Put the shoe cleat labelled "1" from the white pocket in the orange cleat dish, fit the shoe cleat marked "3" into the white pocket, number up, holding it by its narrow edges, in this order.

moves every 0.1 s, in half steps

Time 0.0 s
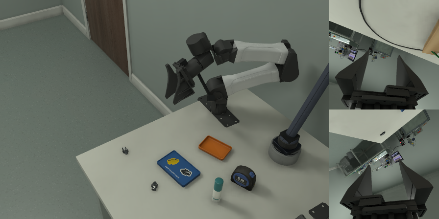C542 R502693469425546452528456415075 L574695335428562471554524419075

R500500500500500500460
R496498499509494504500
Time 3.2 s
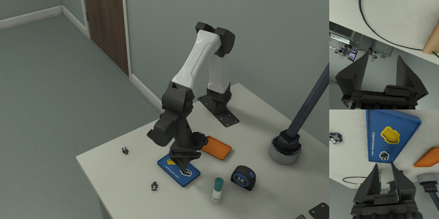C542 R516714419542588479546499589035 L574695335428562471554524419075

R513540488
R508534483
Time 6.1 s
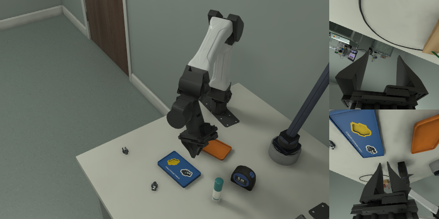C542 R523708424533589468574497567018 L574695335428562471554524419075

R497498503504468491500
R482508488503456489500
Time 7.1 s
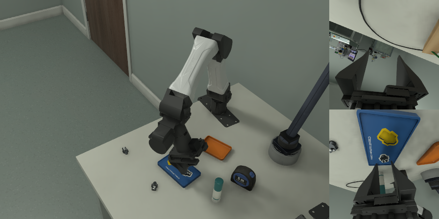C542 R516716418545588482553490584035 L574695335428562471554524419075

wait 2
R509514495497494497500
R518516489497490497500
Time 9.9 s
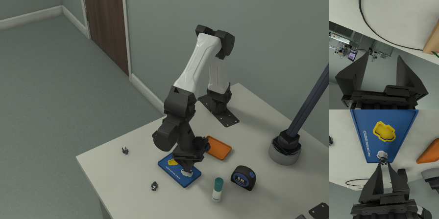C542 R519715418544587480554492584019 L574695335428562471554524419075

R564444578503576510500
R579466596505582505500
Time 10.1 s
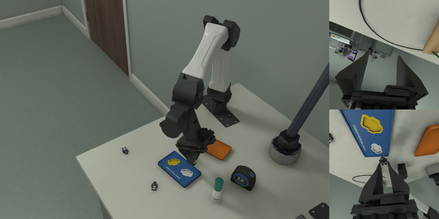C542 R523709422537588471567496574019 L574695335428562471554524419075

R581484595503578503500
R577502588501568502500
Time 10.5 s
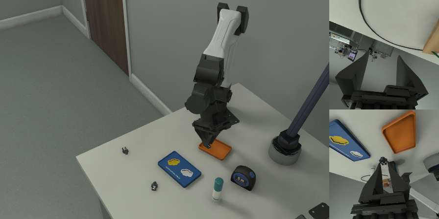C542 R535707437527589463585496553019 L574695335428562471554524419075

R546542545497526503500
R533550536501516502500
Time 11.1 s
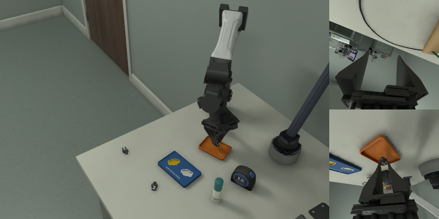C542 R543716446525590464589493545019 L574695335428562471554524419075

hold
R500512500502502501500
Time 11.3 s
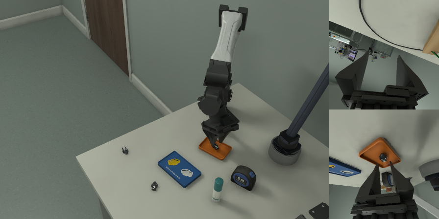C542 R543717446525590465589492544030 L574695335428562471554524419075

R500510500
hold
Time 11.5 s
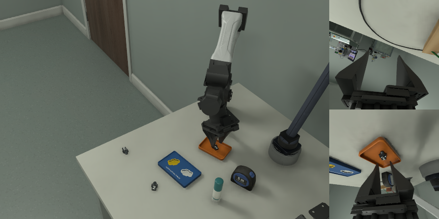C542 R543717445525590464589493544030 L574695335428562471554524419075

hold
R509482508499496498500
R510458512499490498500
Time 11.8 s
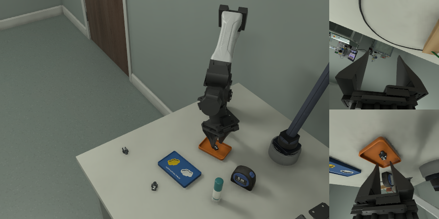C542 R543717445525590465589493544030 L574695335428562471554524419075

R491446511504490501500
R460438499510492507500
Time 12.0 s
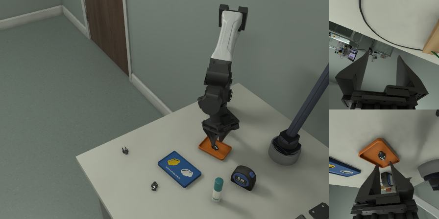C542 R543715447525591466589492545030 L574695335428562471554524419075

R417440472514496513500
R381454455523500516540
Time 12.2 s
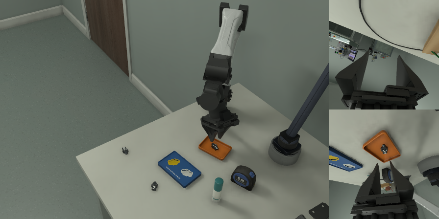C542 R540710444524591466589494546030 L574695335428562471554524419075

R353470452531500520540
R336482457536498523529
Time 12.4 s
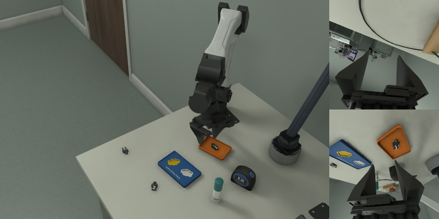C542 R531707440521593471590494543065 L574695335428562471554524419075

R325492471536498523500
R321502486538496524500
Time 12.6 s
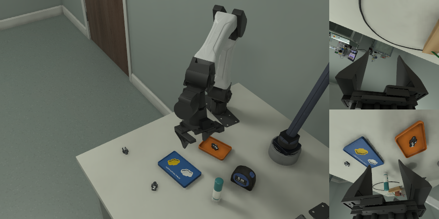C542 R519706435515596477591495542072 L574695335428562471554524419075

R320510503538496523500
R319514516538496523500
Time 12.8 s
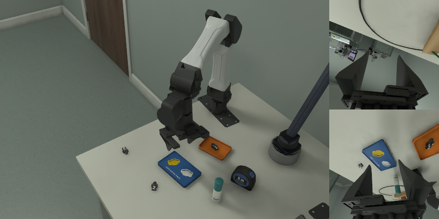C542 R507706433510598483592497540072 L574695335428562471554524419075

R320518526535496519500
R318524533530498518500
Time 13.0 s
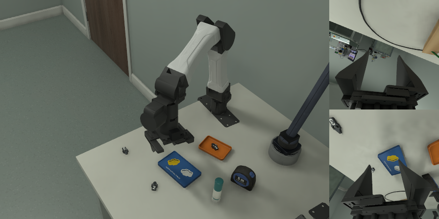C542 R494708433506599490592499539072 L574695335428562471554524419075

R323530536524498518500
R334538537515498516500
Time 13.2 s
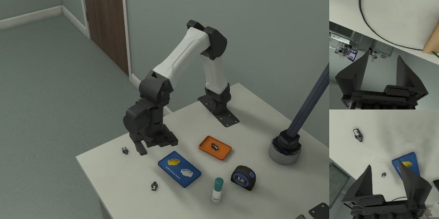C542 R485709434502600494593500538072 L574695335428562471554524419075

R360542540512500513500
R390546538509500508500
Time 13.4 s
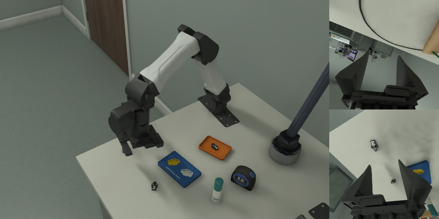C542 R472712437499600498593502536072 L574695335428562471554524419075

R428548533507500504500
R462550527508498498500
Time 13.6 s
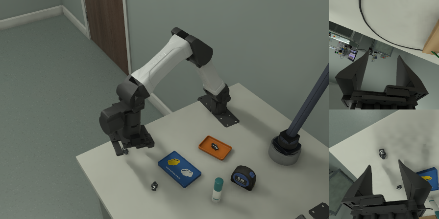C542 R466715440498600500594502535072 L574695335428562471554524419075

R483540519
R491530511
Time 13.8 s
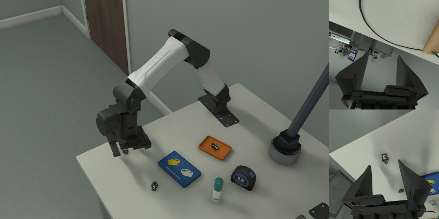C542 R464717442499600501594501535072 L574695335428562471554524419075

hold
hold
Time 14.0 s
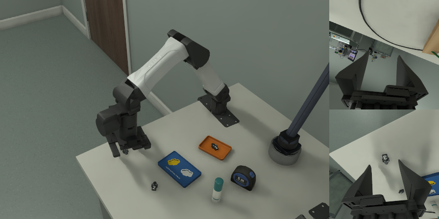C542 R464717442498600501594501535072 L574695335428562471554524419075

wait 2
R493508498494496502500
R490500486487496506500
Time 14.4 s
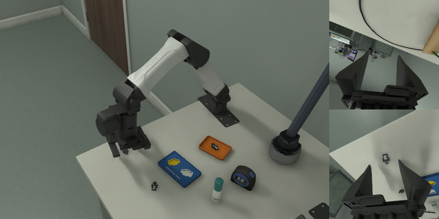C542 R464717441498600501593501536072 L574695335428562471554524419075

R494502485487494506500
R499510490488496503500
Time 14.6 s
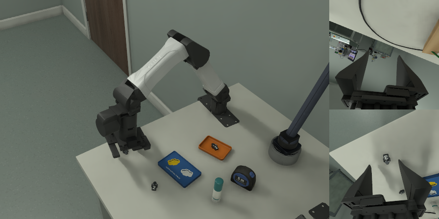C542 R464719441498600499593502536072 L574695335428562471554524419075

R505528496495496497500
R509544504500496492500
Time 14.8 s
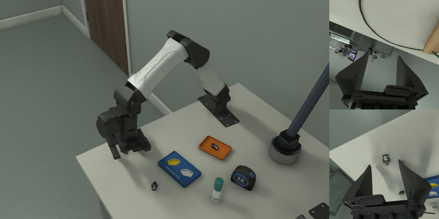C542 R464720441498600498593502536072 L574695335428562471554524419075

R510546506502496491500
R508548506
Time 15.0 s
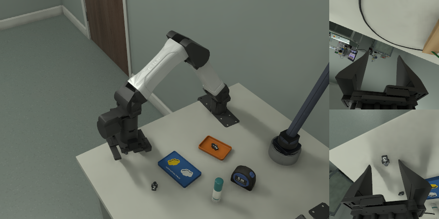C542 R464721441499600498593502537072 L574695335428562471554524419075

R508546506504498491500
hold
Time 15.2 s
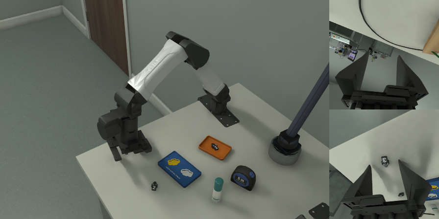C542 R465722441499600498593502537072 L574695335428562471554524419075

hold
R504516501501498496500
R501498498500498500460
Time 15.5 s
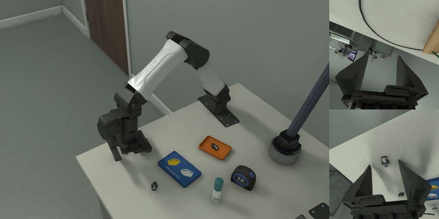C542 R465722441499600498593501537072 L574695335428562471554524419075

R501494498498498501460
R499494496498498501460
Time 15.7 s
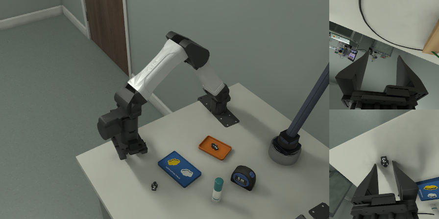C542 R465722441499600498593501537041 L574695335428562471554524419075

R499494496498498501475
hold
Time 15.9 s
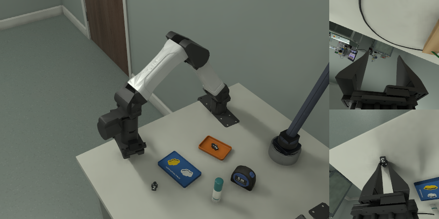C542 R465722441499600498593501537019 L574695335428562471554524419075

R499494496498498501495
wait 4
R501506498499498498515
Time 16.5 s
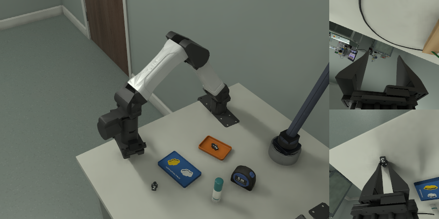C542 R465722441499600498593501537018 L574695335428562471554524419075

R504514499501498496500
R504520501503498495500
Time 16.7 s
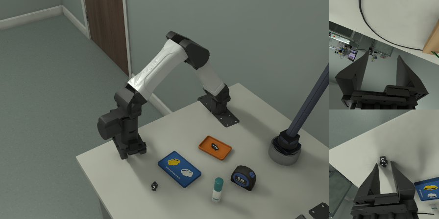C542 R465722441499600498593501537033 L574695335428562471554524419075

R507524502
R507526502
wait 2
R507530502504498493500
R507534504
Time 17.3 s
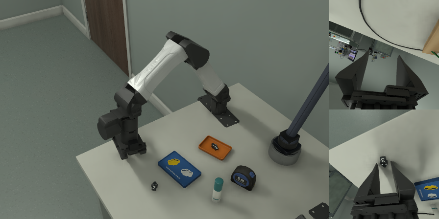C542 R465722441500600499593501537033 L574695335428562471554524419075

R507534504506498492500
R507532504
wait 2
R504514499501498496500
R501500496500498500483
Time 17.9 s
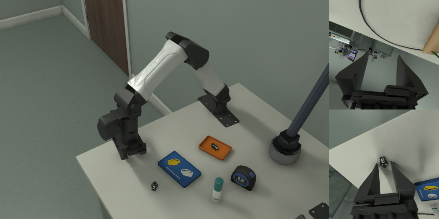C542 R465722441500600499593501537033 L574695335428562471554524419075

R501496496498498501500
hold
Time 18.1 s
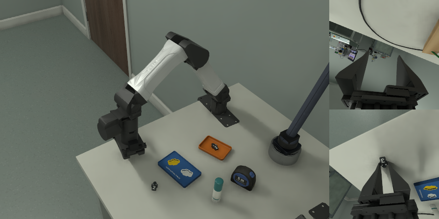C542 R465722441500600499593500538019 L574695335428562471554524419075

R499496496498498501495
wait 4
R505478505501504502500
R513458511504512505500
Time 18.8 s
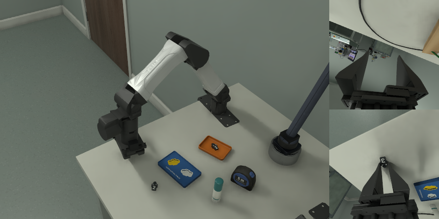C542 R465722441500600499593501537019 L574695335428562471554524419075

R526440503504526507500
R539426491505542509500
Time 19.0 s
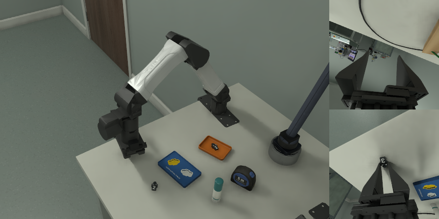C542 R467721442500600501594500534019 L574695335428562471554524419075

R550436479509558508500
R560456468512572507500
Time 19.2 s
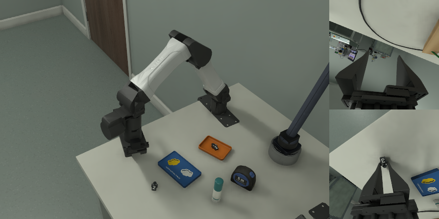C542 R470718440500600502597500524019 L574695335428562471554524419075

R560470468514584506500
R562480476516594506500
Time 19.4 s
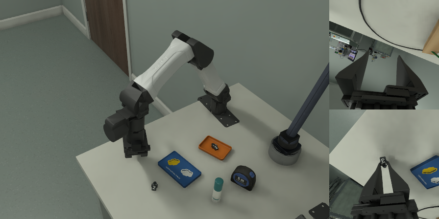C542 R474715437498600503600502508019 L574695335428562471554524419075

R561488481518600503500
R562496482518602503500
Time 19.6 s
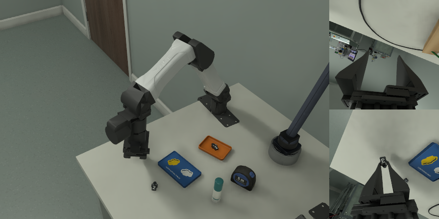C542 R477714435498600506599502488019 L574695335428562471554524419075

R561498481518602503500
R562498476518602503500
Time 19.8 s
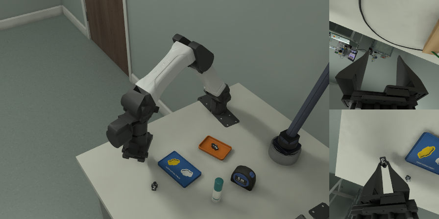C542 R480713434499600508596503473019 L574695335428562471554524419075

R562498470515602500500
R565500465512602497500
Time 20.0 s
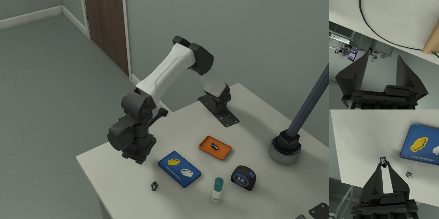C542 R484713432501599511586505449019 L574695335428562471554524419075

R562500464509602495500
R562500462509602495500
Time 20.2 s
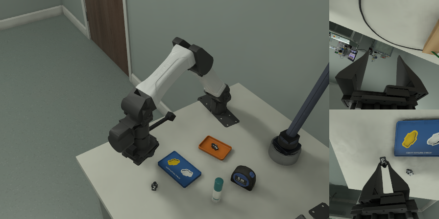C542 R488713430504599512574505433019 L574695335428562471554524419075

R560490464505602496500
R560480462503602497500
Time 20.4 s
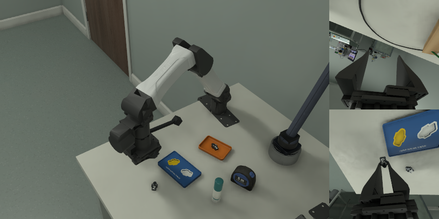C542 R491712428506599512558506419019 L574695335428562471554524419075

R554480457500602500500
R550482450496604501500
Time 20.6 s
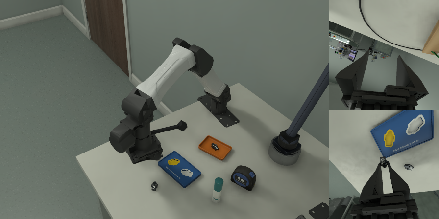C542 R494712426509599511540507408019 L574695335428562471554524419075

R550482448496604501500
R552482450496604499500
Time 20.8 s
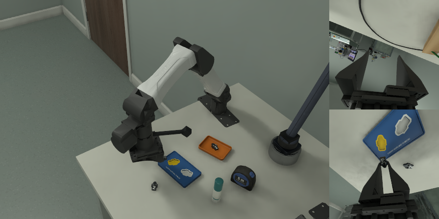C542 R497712424512599510519508402019 L574695335428562471554524419075

R550480448494604500500
R549482446493602498500
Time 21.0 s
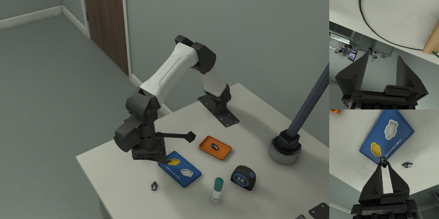C542 R499712423513599509504508400019 L574695335428562471554524419075

R552486450493598498500
R555488451493592498500
